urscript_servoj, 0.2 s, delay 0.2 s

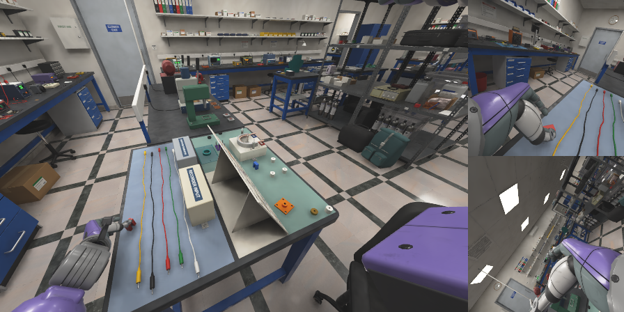R joints 53 85 21 141 -133 78 -31, 391 -322 648, 90 41 15, 42 -91 2, 96, tips 15 -12 123, 21 106 124, 4 106 125, -13 107 122. L joints 28 31 -28 108 -9 -60 111, 550 190 61, 59 -43 -68, -59 -81 -1, 17, tips 15 -24 124, 15 -69 125, 6 -43 75, -10 -40 66. Torso joints 495. Base. Head -24 37. Camera 130 -36 552, 73 -33 -60, -41 -91 0
servoj([0.9229, 1.4861, 0.3601, 2.4556, -2.3209, 1.3535, -0.5335]) # right
rq_move(0) # right
set_thumb([0.015, -0.012, 0.123]) # right
set_index([0.021, 0.106, 0.124]) # right
set_middle([0.004, 0.106, 0.125]) # right
set_ring([-0.013, 0.107, 0.122]) # right
servoj([0.4899, 0.5369, -0.4901, 1.8816, -0.1559, -1.0478, 1.9457]) # left
rq_move(209) # left
set_thumb([0.015, -0.024, 0.124]) # left
set_index([0.015, -0.069, 0.125]) # left
set_middle([0.006, -0.043, 0.075]) # left
set_ring([-0.010, -0.040, 0.066]) # left
set_torso([0.495])
set_base([0.000, 0.000, 0.0000])
set_head([-0.4251, 0.6435])

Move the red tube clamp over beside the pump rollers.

servoj([0.9232, 1.4891, 0.3589, 2.4560, -2.3205, 1.3524, -0.5307]) # right
servoj([0.4789, 0.4676, -0.4970, 1.8048, -0.2466, -1.0232, 1.9887]) # left
rq_move(233) # left
set_thumb([0.015, -0.030, 0.124]) # left
set_index([0.015, -0.063, 0.125]) # left
set_middle([0.006, -0.043, 0.074]) # left
set_ring([-0.010, -0.040, 0.067]) # left
